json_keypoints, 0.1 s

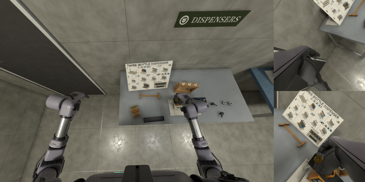R 418 -352 153, 0 1 -100, 98 20 0, 22, tips 14 28 124, 22 66 125, 5 66 125, -12 43 56, -28 40 51. L 394 404 240, -22 22 -95, -92 26 28, 96, tips 15 12 123, 26 -105 124, 5 -106 125, -16 -106 122, -40 -102 103. Base. Camera 216 -1 917, 36 -1 -93, -3 -100 0
{"right": {"points": [417.5, -353.0, 272.9, 396.9, -356.6, 152.8, 438.4, -347.9, 152.9], "thumb": [14.0, 28.3, 123.8], "index": [22.1, 65.7, 124.8], "middle": [5.0, 65.9, 124.9], "ring": [-11.8, 43.1, 55.7], "little": [-27.7, 39.9, 51.0]}, "left": {"points": [420.7, 377.7, 354.0, 340.4, 419.6, 256.2, 447.6, 389.2, 223.9], "thumb": [15.0, 12.0, 123.1], "index": [25.9, -105.4, 124.4], "middle": [5.0, -106.2, 125.3], "ring": [-16.1, -106.4, 121.7], "little": [-39.7, -102.0, 103.2]}, "base": [0.0, 0.0, 0.000]}

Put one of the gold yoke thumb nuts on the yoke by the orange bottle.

{"right": {"points": [417.0, -353.4, 272.3, 394.8, -357.5, 152.3, 439.2, -348.4, 152.3], "thumb": [14.0, 26.5, 123.9], "index": [22.2, 67.6, 124.8], "middle": [5.0, 67.4, 125.0], "ring": [-11.6, 42.6, 55.8], "little": [-27.3, 39.2, 51.6]}, "left": {"points": [420.3, 377.2, 353.9, 340.0, 419.1, 256.2, 447.2, 388.8, 223.9]}, "base": [0.0, 0.1, 0.000]}
